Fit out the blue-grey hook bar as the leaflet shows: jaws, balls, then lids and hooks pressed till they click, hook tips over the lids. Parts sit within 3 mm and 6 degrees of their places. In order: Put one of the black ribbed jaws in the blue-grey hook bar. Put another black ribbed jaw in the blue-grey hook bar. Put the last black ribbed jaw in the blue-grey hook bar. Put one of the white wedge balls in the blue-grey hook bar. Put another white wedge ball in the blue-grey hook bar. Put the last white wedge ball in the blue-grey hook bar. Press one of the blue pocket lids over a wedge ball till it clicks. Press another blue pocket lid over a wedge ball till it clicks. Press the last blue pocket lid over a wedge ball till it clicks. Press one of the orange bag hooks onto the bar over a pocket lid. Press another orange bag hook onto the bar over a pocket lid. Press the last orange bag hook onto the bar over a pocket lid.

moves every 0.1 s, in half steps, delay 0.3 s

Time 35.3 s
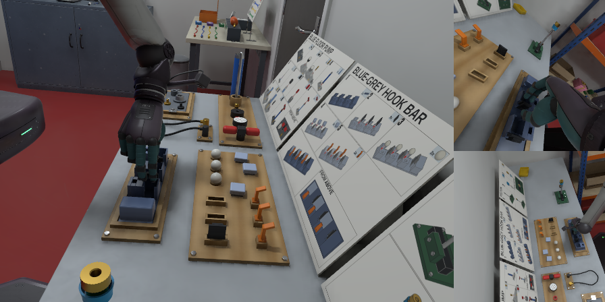C528 R470590401502600497496497400024t515527624i524566626m506566625r490540563l479539558e424466409

R554472445502498501500e509496468
R573484426502498501500e525506466
R584492414503496499500e537512467
R590496409e542518470
R590498409500496500500e546522471
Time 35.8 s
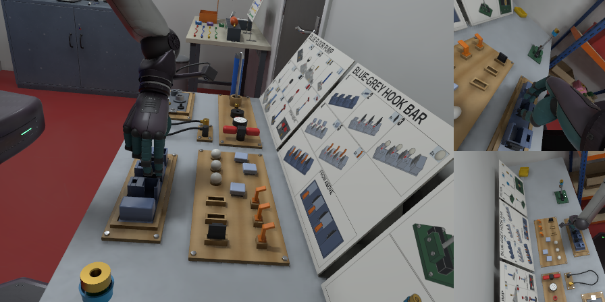C528 R474585396501600498497498400023t515528624i524565626m506566625r490540566l479539560e422464405

R589498410500496500500
R580502416502496501500
R571506427503496499500
R551512445
R533518465
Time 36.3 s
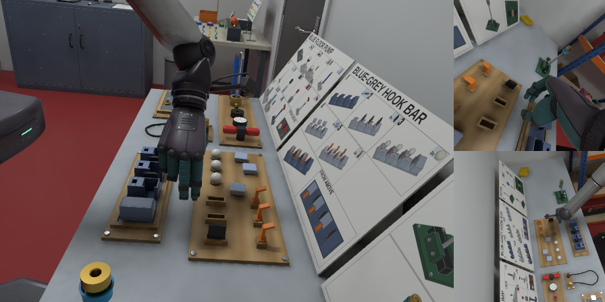C528 R493584378500600499500499400023t515528624i524565626m506566626r490540566l479539560e431468398

R515516481
R504510493
hold
R498500499
hold
